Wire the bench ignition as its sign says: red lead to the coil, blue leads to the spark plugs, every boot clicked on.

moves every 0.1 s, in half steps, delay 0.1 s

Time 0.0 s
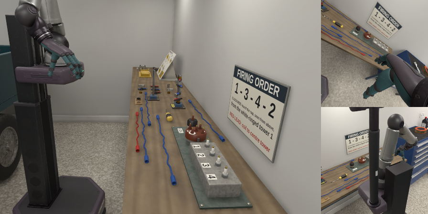C519 R413547480500600500600500495096t515488623i521606624m504606625r487607622l472604602e370442546

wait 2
Ri501500500r500489501l500498501
Ri502500500m501500500r500458494l502476507
Rm502500500r502437467l506446496
Rm502500500r503451448l507440468
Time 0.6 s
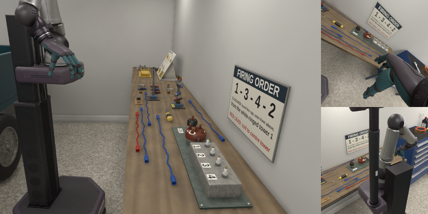C519 R413547480500600500600500495096t515488623i523605624m505606625r488560612l474575609e370442546

Ri501500500l505463455
Rl501490466
hold
Rr500500498l500502495
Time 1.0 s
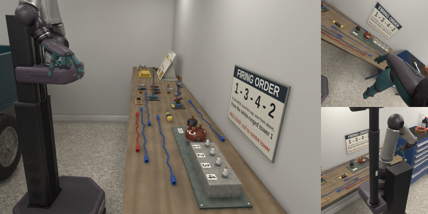C519 R413547480500600500600500495096t515488623i524605624m506606625r490539570l478538563e370442546

Rr500501496l501501497 B502497500
Rr500501496 B505489500
Rr500500498l500500499 B511477500
Rr500500499 B517465500
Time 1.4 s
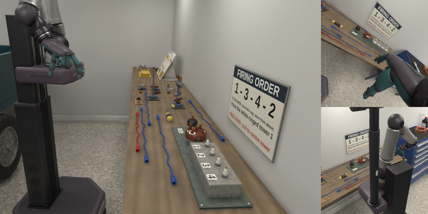C519 R414547477500600499600500495096t515488623i524605624m506606625r490540567l479539560e372442542

B522454500
B526447500
B528442500
B529439501
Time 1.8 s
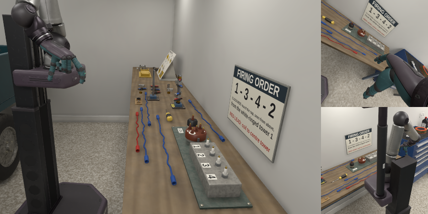C519 R423547455500600500600500495096t515488623i524605624m506606625r490540566l479539560e381442521

B529439501
B529441500
B527445500
B523452500
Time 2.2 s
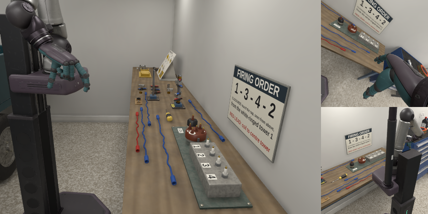C519 R434547430500600500600500495096t515488623i524605624m506606625r490540566l479539560e391442496

B518461500
B513472500
B508483500
hold
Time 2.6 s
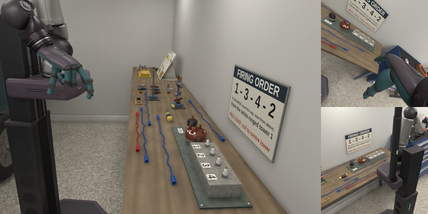C519 R440547417500600500600500495096t515488623i524605624m506606625r490540566l479539560e397442483

hold
hold
hold
hold
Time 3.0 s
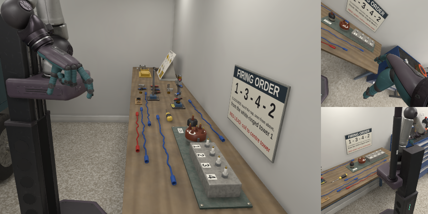C519 R439547418500600500600500495096t515488623i524605624m506606625r490540566l479539560e396442483

hold
hold
hold
R535512525496498498500t500509501i500488501m500491500
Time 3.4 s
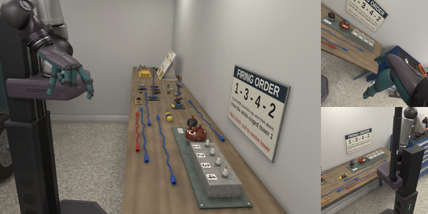C519 R440547417500600500600500495096t515488623i524605624m506606625r490540566l479539560e397442483

R571524551495496497500t500512501i500485501m500488500
R601534572491494496500t500514501i500487500m500488500
R606536576491494496500t500512500i500489500m500488500
R606538574489496495500t500512500i500488500m500488500
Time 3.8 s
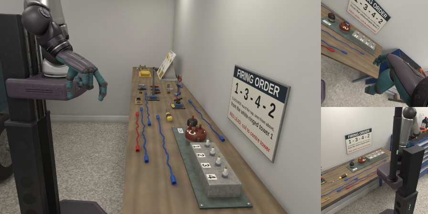C519 R454552427502600496600498498071t515504624i524588625m506591625r490540566l479539560e399441485

R606538574491496496500t500512500i500488500m500488500
R606538574491496496500t500511500i500488500m500488500
R606536576491494496500t500510500i500493500m500488500
R606536574489494495500t500509500i500495500m500493500
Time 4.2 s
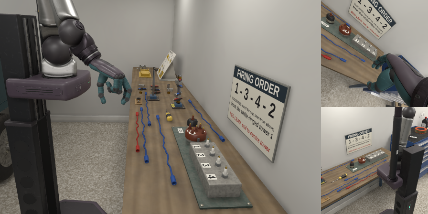C519 R473559439504599491600496501041t515518624i524573626m506575625r490540566l479539560e402442481

R603534573489494495500t500502500i500496500m500495500
R585528560491496496500t500503500m500497500
R563520545t500503499m500498499
R546516535496498498500t501514497i499493498m500493498r500500498l500500498e525516465
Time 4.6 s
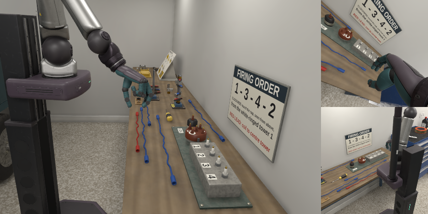C519 R488564450506599485600494504032t515523624i524569625m506570625r490540566l479539560e405446471

R540514532497496496500t500504499i500498499m500498499r500500499l500500499e547504502
R542514533t501509498i500496499m500495499r500500498l500500498
R550514535495498496500t499494501i501504501m500503501r500500501l500500501
R557516538493498497500t499494502
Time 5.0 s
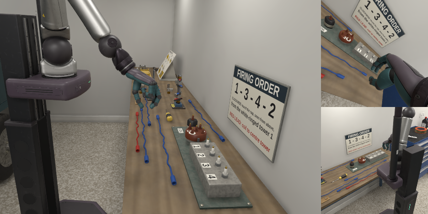C519 R497568456508598484600493506023t515529623i524567625m506567624r490540565l478539559e415446472

R562520542493498497500i500504501
R566522547493496497500
R572524549493496497500
R576524554493496497500
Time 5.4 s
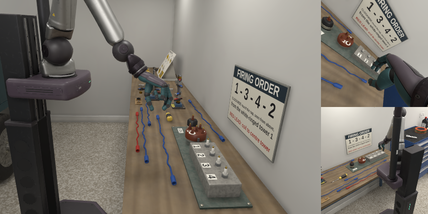C519 R508571463510598480599492508030t515524625i524569625m506569625r490540566l478539559e430448482

R586528561493496497500
R594532568491496496500e598542610
R600536574491494496500e598554626
R600534574489494495500e588560632
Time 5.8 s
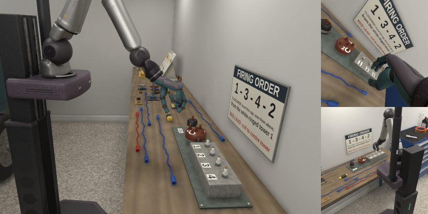C519 R524577473512596476599491511030t515524625i524569625m506569625r490540566l478539559e447454499

R580526560e564554608
R554516541494496495500e540542579
R526508519497498496500e520524542
Re509512519
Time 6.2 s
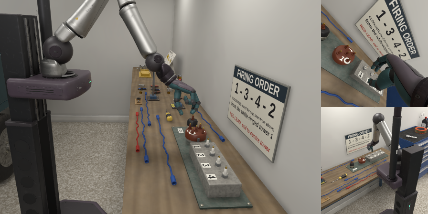C519 R535580482514595472598489514030t515524625i524569625m506569625r490540566l478539559e456462514

hold
hold
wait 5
R495498497
hold
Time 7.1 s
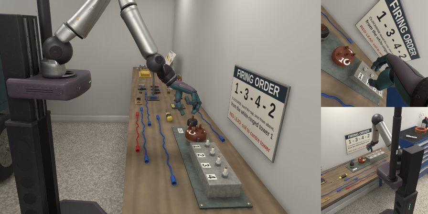C519 R536581482515595472598489514030t515524625i524569625m506569625r490540566l478539559e456462515

hold
hold
hold
R529516527e521528534
R559536552e541558568
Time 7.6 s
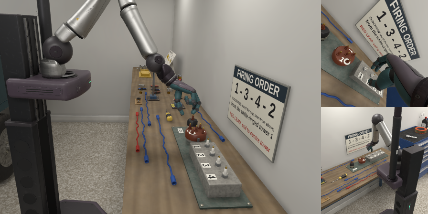C519 R536581482515595473598489513030t515524625i524569625m506569625r490540566l478539559e456463515

R585552578e552582591
R591554583e549590589
R591552583e541592577
R590552582e538590560
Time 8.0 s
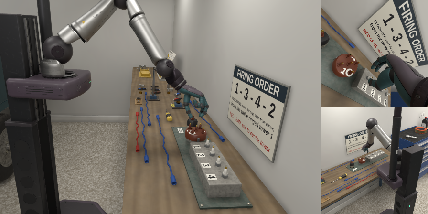C519 R550589494514595473598489514030t515524625i524569625m506569625r490540566l478539559e465477530

R590554580e538584536
R590554582
R590554580
R589554579
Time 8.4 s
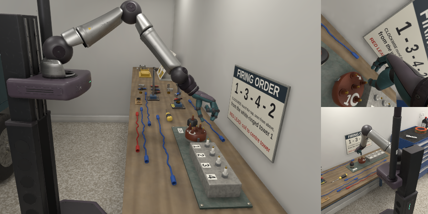C519 R567600510514595472598489514030t515524625i524569625m506569625r490540566l478539559e472491533

R579562571
R567568560
R542566537
R520550518
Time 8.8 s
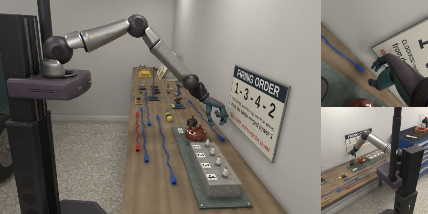C519 R579610520514595472598489514030t515524625i524569625m506569625r490540566l478539559e479506530

R504528502
hold
hold
hold
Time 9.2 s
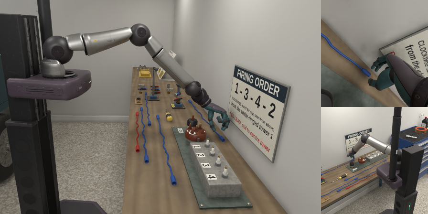C519 R581615522515595472598489514030t515524625i524569625m506569625r490540566l478539559e480510530

hold
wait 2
R499514497502500492500
R502526496501500483500
R503538499504498478500
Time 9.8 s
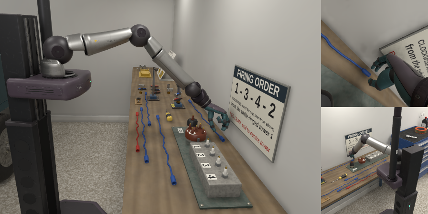C519 R581617521518595473598485513030t515524625i524569625m506569625r490540566l478539559e478514536

R506536505504498478500
R506534505
R507534503e480578528
R504522500e491546509
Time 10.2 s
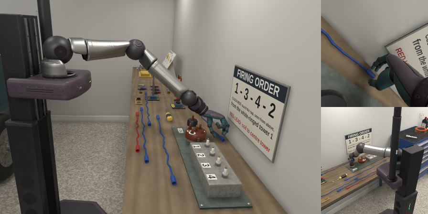C519 R583624523527593475596476514030t515524625i524569625m506569625r490540566l478539559e473530548

R498514499e495530506
R492502498499500497500e490512511
R484500497t501500500e487512518
R478500494e483510523
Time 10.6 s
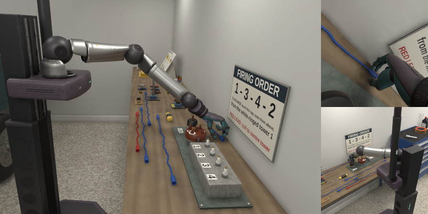C519 R582625523528593474596475514028t514526624i524569625m506569625r490540566l478539559e472534550

R477500493500500500500t502498500e483514523
R483500494e490506513
hold
R497504496499500506500t501497500
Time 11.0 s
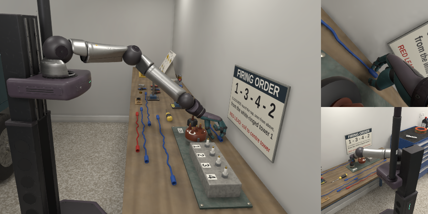C519 R580625522528593474596475514029t515526624i524570626m506569625r490540566l478539559e469535553

R504504497499500511500
R505508498499500515500i500498500
R507506499497500516500t500496501
R506510501497500516500i500497499
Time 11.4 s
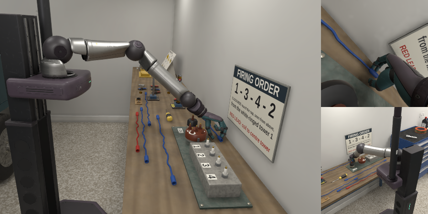C519 R580626522521594474597482514030t515525624i524571626m506569625r490540566l478539559e476525543

R511504501498500514500t501501501i500498499m500501500
R510502498t501503501i500499500
R509504495t502504500
R504504497t502506500i500501500
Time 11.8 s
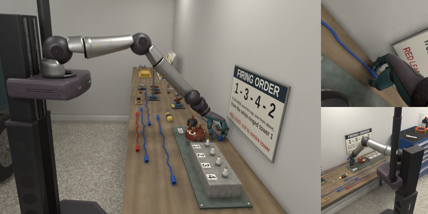C519 R582626522515595472598489515030t513524625i524570625m506570625r490540566l478539559e482519528

Rt502507500
Rt502506500
Rt502506499
Rt502506499i500501500
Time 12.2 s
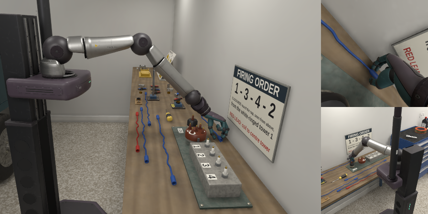C519 R582626523515595472598489515026t513528625i524570625m506570625r490540566l478539559e482519527

hold
Rt502504500
hold
Rt502504500i500501500
Rt502504500
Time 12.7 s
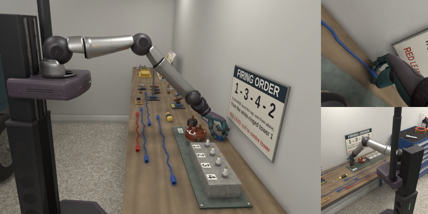C519 R582626522515595473598489515023t513532624i524571625m506570625r490540566l478539559e482519528

Rt502504500
Rt502504500
Rt502505500
Rt502505500
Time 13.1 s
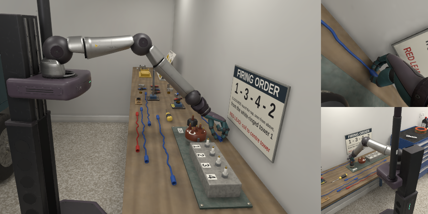C519 R582626522515595473598489515020t513536625i524572625m506570625r490540566l478539559e482519528

Rt502505500
Rt502505499
Rt502502499
Rt503509497i499495500m500495499r500500499l501500499
